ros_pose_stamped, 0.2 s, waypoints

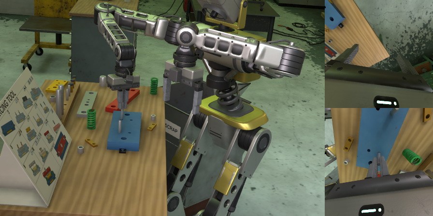R 326 -207 90, 0 0 -100, 97 -24 0, 9. L 446 195 265, 0 0 -100, 0 100 0, 110. Base. Camera 1494 1148 833, -66 -65 -38, -72 69 7
right_pose: {position: {x: 0.3265, y: -0.2069, z: 0.0896}, orientation: {x: 0.786, y: 0.618, z: 0.001, w: 0.001}}
right_gripper: {position: 0.0085}
left_pose: {position: {x: 0.4464, y: 0.1945, z: 0.2647}, orientation: {x: 0.001, y: -1.000, z: 0.000, w: 0.000}}
left_gripper: {position: 0.1100}
base: {forward: 0.0000, left: 0.0000, turn_left: 0.000}

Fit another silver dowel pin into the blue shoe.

right_pose: {position: {x: 0.3265, y: -0.2068, z: 0.0831}, orientation: {x: 0.786, y: 0.618, z: 0.002, w: 0.001}}
right_gripper: {position: 0.0000}
